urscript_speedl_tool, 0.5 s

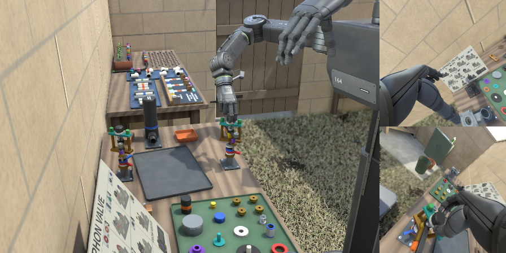R 133 477 1145, 0 100 -1, 15 -1 -99, 29, tips 11 18 104, 20 59 105, 5 59 105, -8 34 50, -18 33 45. L 198 132 593, 0 100 0, 96 0 29, 81, tips 13 10 103, 18 -89 104, 3 -90 105, -11 -90 102, -24 -88 86. Base. Camera 1522, -1 40 91, 100 3 0

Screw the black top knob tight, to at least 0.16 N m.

speedl(in_tool([0.000, 0.000, 0.000, 0.00, 0.00, 0.00]), a=5) # right
rq_move(197) # right
set_thumb([0.002, 0.006, 0.000]) # right
set_index([0.000, -0.018, 0.000]) # right
set_middle([0.000, -0.010, 0.000]) # right
set_ring([0.000, 0.000, 0.004]) # right
set_little([0.002, 0.000, 0.004]) # right
speedl(in_tool([0.000, 0.000, 0.000, 0.00, 0.00, 0.00]), a=5) # left
rq_move(0) # left
set_thumb([0.000, 0.000, 0.000]) # left
set_index([0.000, 0.000, 0.000]) # left
set_middle([0.000, 0.000, 0.000]) # left
set_ring([0.000, 0.000, 0.000]) # left
set_little([0.000, 0.000, 0.000]) # left
set_base([0.000, 0.000, 0.000])
